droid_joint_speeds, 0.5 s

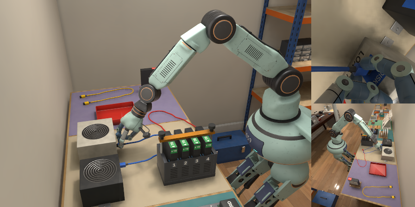R joints 3 37 94 36 9 -38, 648 -18 57, 54 5 -84, 84 1 54, 21, tips 0 29 103, 14 -4 141, -11 -6 139. Torso joints 239. Base. Camera 689 897 757, -18 -85 -49, -98 22 -2

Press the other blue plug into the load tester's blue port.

[-0.02, 0.00, 0.00, -0.07, -0.01, 0.08, 0.96, 0.000, 0.000, 0.000, 0.000, 0.000, 0.000, 0.000, 0.000, 0.000, 0.000, 0.000, 0.000, 0.000]
